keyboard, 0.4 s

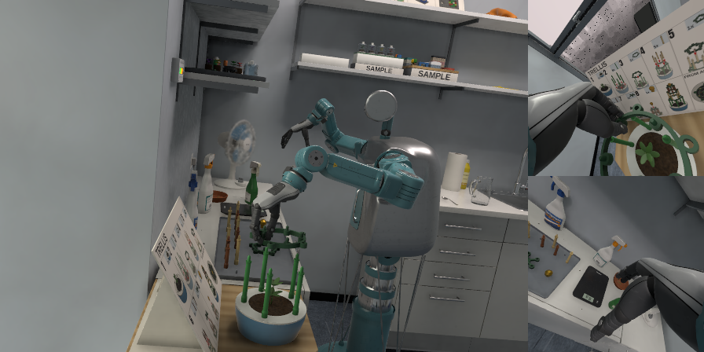R 181 259 1994, 0 100 0, -100 0 9, 96, tips 15 -12 123, 21 106 124, 4 106 125. L 42 357 1020, -1 100 0, 83 1 56, 13, tips 13 -33 126, 20 -62 128, 3 -61 129. Base. Camera 607, 2 20 98, 99 -12 0

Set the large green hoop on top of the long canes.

L> a1 f21 s32 q5 x13
